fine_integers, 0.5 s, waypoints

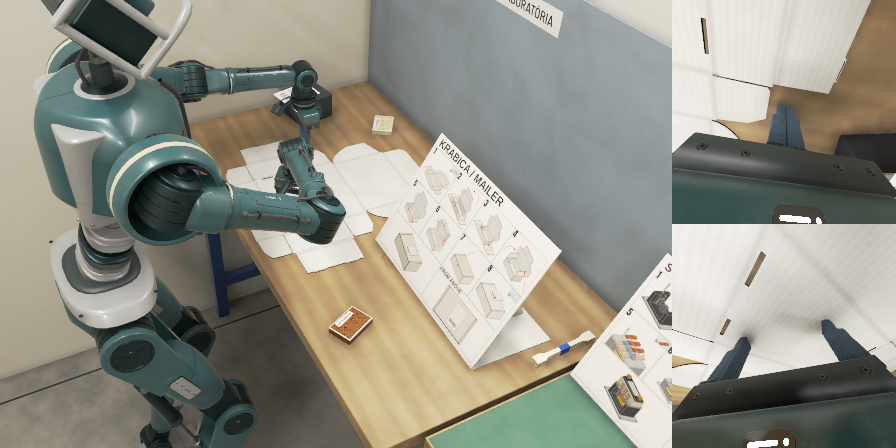R 455 97 17, 22 20 -95, -68 73 0, 100. L 585 339 21, 1 1 -100, 13 99 1, 0. Base. Camera -174 -1137 1136, 38 66 -65, 87 -50 1
45512,9728,1714,-10486,26568,1587,9984,58475,33850,2066,2030,31240,192,0,0,0,0

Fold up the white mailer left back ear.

45599,9682,918,-10486,26585,1535,10000,58425,33297,914,2033,31246,205,0,-9,21,0
